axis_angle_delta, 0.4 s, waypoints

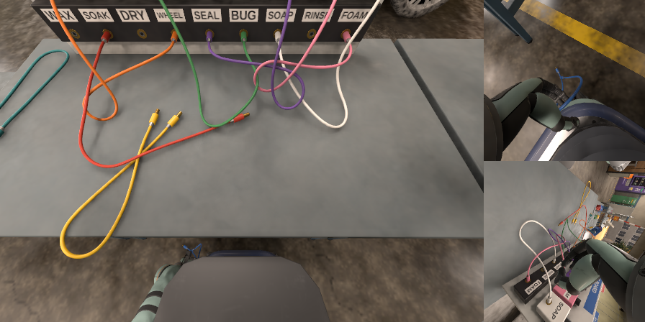R 496 -307 1075, 80 -1 -59, -18 95 -27, 0, tips 15 32 90, 16 48 92, 5 37 62. L 180 189 277, -1 -68 -73, -24 -71 67, 33, tips 13 -16 104, 18 -61 105, 4 -61 105. Base. Head 0 45. Camera 235 -1 1179, 44 0 -90, 0 -100 0

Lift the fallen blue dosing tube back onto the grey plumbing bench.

right position: 0.0 0.0 0.0; rotation: -0.99 0.02 0.12 0.1; thumb: 0.0 -0.1 0.0; index: 0.0 0.0 0.0; middle: 0.0 0.0 0.0
left position: 0.0 0.0 0.0; gripper: 1.5; thumb: -0.1 -1.2 -0.1; index: 0.1 0.8 -0.2; middle: 0.0 0.8 -0.3
base: 0.0 0.0 0.0
